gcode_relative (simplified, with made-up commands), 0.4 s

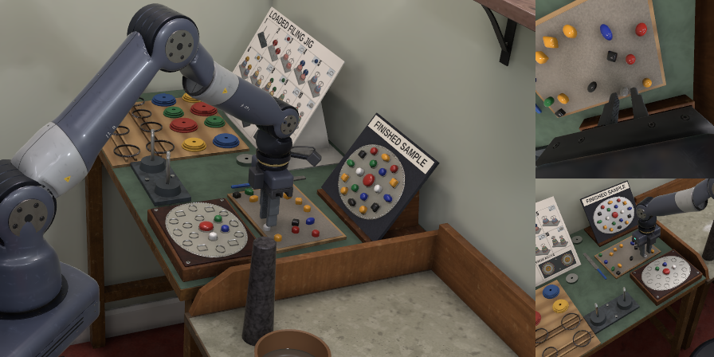R 549 -255 41, 0 0 -100, -69 -72 0, 23. Camera -943 -818 972, 83 32 -47, 39 -92 7

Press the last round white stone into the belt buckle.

G91 G1 X-0.1 Y0.0 Z-2.2
